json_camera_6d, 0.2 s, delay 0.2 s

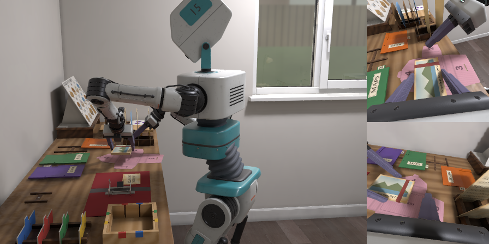R -269 86 2097, -74 66 13, -4 -23 97, 0. L -294 124 1969, 2 57 82, 100 0 -2, 89. Base. Camera 602, 0 -98 -21
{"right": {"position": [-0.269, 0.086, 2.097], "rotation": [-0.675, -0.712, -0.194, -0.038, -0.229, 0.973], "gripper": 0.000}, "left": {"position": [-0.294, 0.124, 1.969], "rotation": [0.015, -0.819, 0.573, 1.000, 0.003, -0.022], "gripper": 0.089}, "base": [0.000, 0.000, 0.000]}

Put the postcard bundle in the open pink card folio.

{"right": {"position": [-0.277, 0.118, 2.113], "rotation": [-0.753, -0.650, -0.101, 0.048, -0.208, 0.977], "gripper": 0.000}, "left": {"position": [-0.270, 0.134, 2.015], "rotation": [0.034, -0.823, 0.568, 0.999, 0.008, -0.048], "gripper": 0.081}, "base": [0.000, 0.000, 0.000]}
